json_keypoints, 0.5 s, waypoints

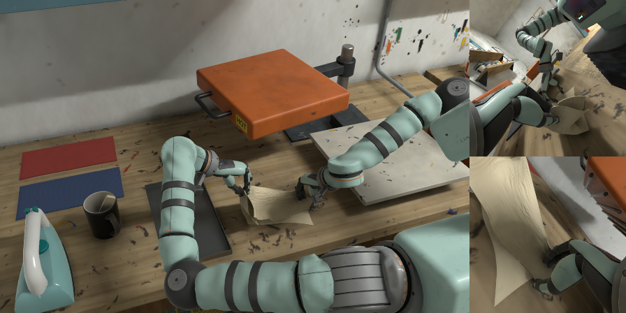R 484 109 14, 2 1 -100, 98 21 2, 32, tips 12 17 104, 18 61 105, 4 62 105. L 484 289 105, -1 -30 -95, 1 95 -30, 0, tips 13 -31 106, 17 -44 106, 3 -42 108. Camera -271 556 832, 75 -24 -61, -32 -95 -1
{"right": {"points": [481.4, 108.3, 133.9, 458.6, 103.6, 13.3, 509.5, 114.5, 14.6], "thumb": [12.4, 16.7, 104.3], "index": [18.3, 61.2, 105.1], "middle": [3.8, 61.6, 105.3]}, "left": {"points": [485.8, 324.2, 219.7, 484.4, 298.1, 102.2, 484.2, 279.0, 108.1], "thumb": [13.2, -30.7, 105.9], "index": [16.9, -44.3, 106.0], "middle": [3.4, -42.4, 107.7]}}

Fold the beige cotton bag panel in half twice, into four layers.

{"right": {"points": [486.4, 81.1, 133.2, 463.3, 76.1, 12.7, 514.1, 86.9, 13.8], "thumb": [12.6, 16.9, 104.3], "index": [18.3, 62.2, 105.1], "middle": [3.3, 61.6, 105.0]}, "left": {"points": [521.5, 328.2, 171.8, 518.3, 291.0, 57.3, 517.3, 272.6, 65.0], "thumb": [13.7, -46.1, 101.0], "index": [16.5, -34.3, 103.2], "middle": [3.8, -33.8, 103.3]}}
